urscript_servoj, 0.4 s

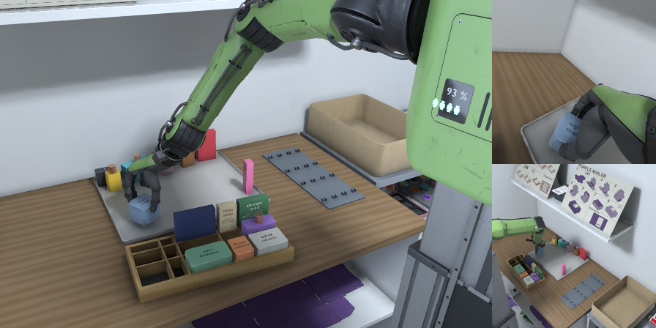R joints -54 71 75 -18 133, 210 -665 63, 16 7 -98, 37 -93 0, 50, tips 17 12 124, 21 77 125, 4 77 125, -10 40 66. Torso joints 836. Base. Camera 548 198 662, -52 -70 -48, -81 59 2
servoj([-0.9468, 1.2366, 1.3159, -0.3125, 2.3164])
rq_move(122)
set_thumb([0.017, 0.012, 0.124])
set_index([0.021, 0.077, 0.125])
set_middle([0.004, 0.077, 0.125])
set_ring([-0.010, 0.040, 0.066])
set_torso([0.836])
set_base([0.000, 0.000, 0.0000])

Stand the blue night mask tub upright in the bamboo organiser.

servoj([-0.9303, 1.2194, 1.3057, -0.3076, 2.2934])
rq_move(162)
set_thumb([0.017, 0.019, 0.124])
set_index([0.021, 0.073, 0.125])
set_middle([0.004, 0.073, 0.125])
set_torso([0.873])
set_base([0.000, 0.000, 0.0002])
